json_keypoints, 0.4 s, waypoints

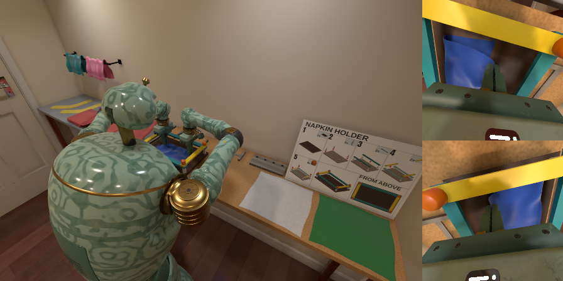R 508 65 45, -9 0 -100, -100 -1 9, 2. L 501 240 46, -8 0 -100, 100 2 -8, 2. Base. Camera -130 -466 687, 70 43 -57, 52 -85 0
{"right": {"points": [519.2, 64.3, 164.7, 518.8, 65.0, 44.2, 497.1, 64.7, 46.2]}, "left": {"points": [511.1, 240.5, 165.6, 511.9, 240.3, 45.1, 490.0, 239.9, 46.9]}, "base": [0.0, 0.0, 0.000]}

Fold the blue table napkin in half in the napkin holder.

{"right": {"points": [510.5, 62.9, 195.4, 520.0, 63.6, 75.2, 496.8, 63.3, 75.6]}, "left": {"points": [514.4, 255.5, 194.4, 514.6, 255.4, 73.9, 494.7, 255.1, 75.6]}, "base": [0.5, 0.0, -0.001]}
